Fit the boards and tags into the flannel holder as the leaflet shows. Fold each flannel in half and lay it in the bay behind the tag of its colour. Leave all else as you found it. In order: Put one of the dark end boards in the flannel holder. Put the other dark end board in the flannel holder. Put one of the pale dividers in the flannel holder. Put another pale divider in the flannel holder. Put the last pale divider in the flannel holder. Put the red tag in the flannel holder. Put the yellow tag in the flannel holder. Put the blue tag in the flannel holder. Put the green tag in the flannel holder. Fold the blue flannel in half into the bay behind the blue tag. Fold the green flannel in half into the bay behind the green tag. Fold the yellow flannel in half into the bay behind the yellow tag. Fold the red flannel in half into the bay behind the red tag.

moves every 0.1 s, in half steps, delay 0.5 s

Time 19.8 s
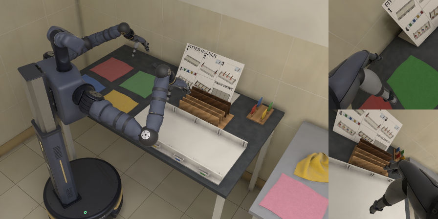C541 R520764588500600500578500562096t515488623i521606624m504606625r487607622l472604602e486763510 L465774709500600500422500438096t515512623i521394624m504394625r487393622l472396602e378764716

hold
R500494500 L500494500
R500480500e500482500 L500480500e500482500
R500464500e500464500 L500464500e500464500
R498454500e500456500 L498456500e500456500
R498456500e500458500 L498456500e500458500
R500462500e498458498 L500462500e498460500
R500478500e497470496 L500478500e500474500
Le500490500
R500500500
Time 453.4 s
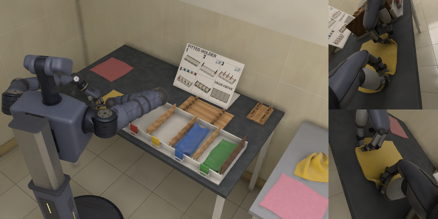C541 R427830619500600507493493600001t516540622i523556624m506556623r490543556l478541551e497749564 L399830638507600499401507514000t516460623i524444624m506446623r490457556l478458551e306770607

R503494504 L504496500e498494502
R502488502 L502490500t501485494m500504498e498488504
R502482500 L502484500i499508497
R500480498 L500482500
R500482498 L498482500
R502482500 L500482502
R502482502 L502480502
R502478502 L502476502
R502474500 L502474502
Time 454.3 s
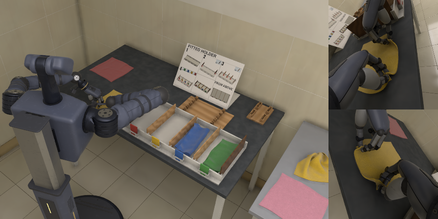C541 R428828619500600507494493600001t516540622i523556624m506556623r490543556l478541551e498747564 L400828638507600499401507514000t516460623i523445625m506447623r490457556l478458551e305768608

R504466502 L501468504
R503462504 L503460504
R505454507 L503454506
R505450505 L503450506
R505446507 L505446507e501474508
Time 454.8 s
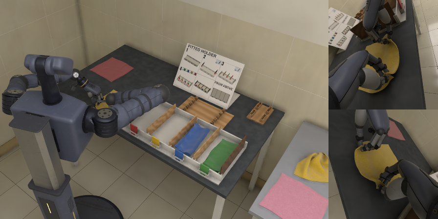C541 R428822620500600507494493600001t516540622i523556624m506556623r490543556l478541551e499743563 L400822639507600499401507514000t516460623i523445625m506447623r490457556l478458551e305765608

R507444507 L505444507e505470511
R507444507 L505444509e505472509
R505444507 L507444509e503474506
R505442507 L505444507
R507444505e504460486 L505444507
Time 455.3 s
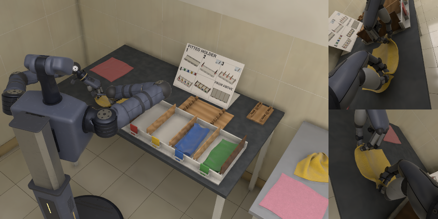C541 R429811621500600507494493600001t516540622i523556624m506556623r490543556l478541551e501736562 L401811640507600499401507514000t516460623i523445625m506447623r490457556l478458551e305761610

R507444505 L505444509
R505444507 L505442509
R507442509 L505444507
R507444507 L505444507
R503444504 L503442508
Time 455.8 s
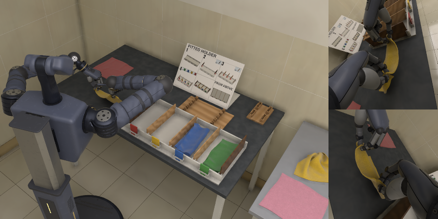C541 R431795623500600507494493600001t516540622i523556624m506556623r490543556l478541551e502726559 L402796642507600499401507514000t516460623i523445625m506447623r490457556l478458551e306754612

R498444504500502500500 L497446506500502500500e507470505
R480450500500506500500 L485452504500506500500e500472502
R463460493500510500500 L471460502500510500500
R453468490500512500500 L464466501500512500500
R451472490500514500500 L462470501500514500500
